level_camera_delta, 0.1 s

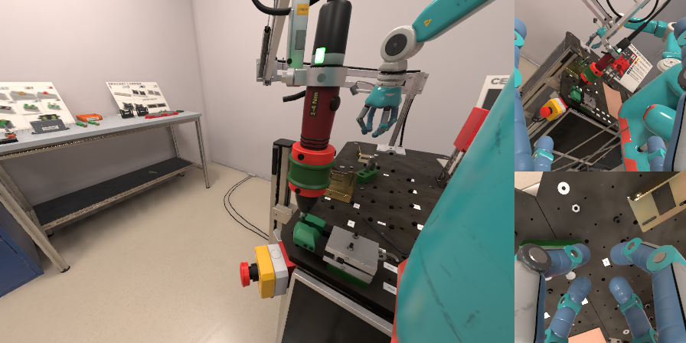R 354 132 524, 6 99 14, 99 -4 -16, 26, tips 0 -20 123, 20 0 123, 0 20 123, -20 0 123. L -343 -60 -5, 70 -1 71, -1 -100 -1, 126, tips 0 73 123, 73 0 123, 0 -73 123, -73 0 123. Base. Head -46 28. Camera 1116, 0 46 89, 100 0 0

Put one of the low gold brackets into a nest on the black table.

R516498530503480495500t500500500i500500500m500501500r500500500 B500500500
